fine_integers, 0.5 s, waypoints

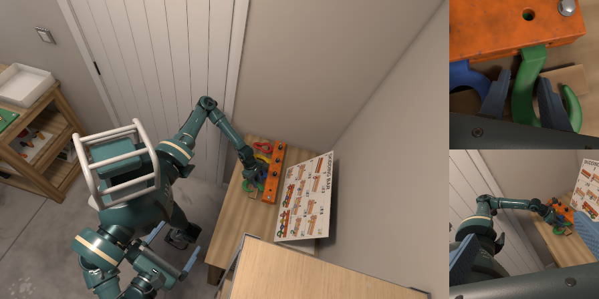R 286 -81 1345, -1 98 -20, 98 -3 -18, 110. L 381 439 880, 53 -12 -84, -21 -98 0, 32. Base. Camera 440 -205 2063, -22 52 -83, 87 48 7
28634,-8089,134505,-14430,-12160,-9756,11000,38070,43922,87954,29399,-3184,8608,3230,0,0,0

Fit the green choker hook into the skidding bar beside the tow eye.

28696,-8057,134494,-14433,-12158,-9748,11000,37952,43846,90201,29384,-3119,8658,3234,-17,-2,6
